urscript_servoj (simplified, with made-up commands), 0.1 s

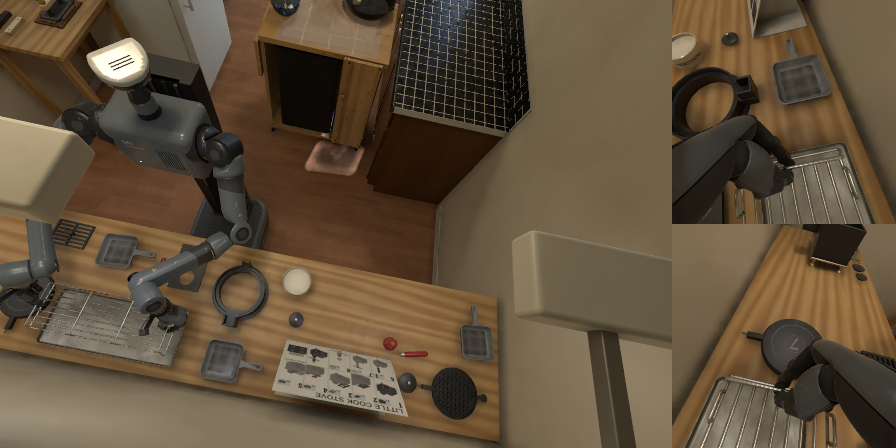R joints 35 47 -37 92 36 -96 146, 641 -322 114, 38 27 -88, -20 -91 -37, 0, tips 17 42 122, 24 52 124, 6 45 63, -14 43 57. L joints 35 18 -31 89 22 -103 151, 641 124 112, 40 -45 -80, 20 -81 55, 0, tips 16 -41 122, 24 -54 125, 6 -45 63, -13 -42 57. Torso joints 695. Base. Camera 630 592 1336, -38 3 -92, -18 98 11
right: servoj([0.6070, 0.8286, -0.6422, 1.6110, 0.6311, -1.6785, 2.5400])
right: rq_move(255)
right: set_thumb([0.017, 0.042, 0.122])
right: set_index([0.024, 0.052, 0.124])
right: set_middle([0.006, 0.045, 0.063])
right: set_ring([-0.014, 0.043, 0.057])
left: servoj([0.6183, 0.3221, -0.5344, 1.5550, 0.3802, -1.8044, 2.6337])
left: rq_move(255)
left: set_thumb([0.016, -0.041, 0.122])
left: set_index([0.024, -0.054, 0.125])
left: set_middle([0.006, -0.045, 0.063])
left: set_ring([-0.013, -0.042, 0.057])
set_torso([0.695])
set_base([0.000, 0.000, 0.0000])

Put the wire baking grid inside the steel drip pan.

right: servoj([0.5888, 0.8101, -0.6668, 1.5770, 0.6072, -1.6224, 2.5453])
right: set_thumb([0.019, 0.049, 0.120])
right: set_index([0.023, 0.039, 0.118])
right: set_ring([-0.013, 0.043, 0.057])
left: servoj([0.5968, 0.3166, -0.5572, 1.5220, 0.3700, -1.7390, 2.6364])
left: set_thumb([0.018, -0.049, 0.120])
left: set_index([0.023, -0.039, 0.119])
set_base([0.000, 0.000, 0.0007])
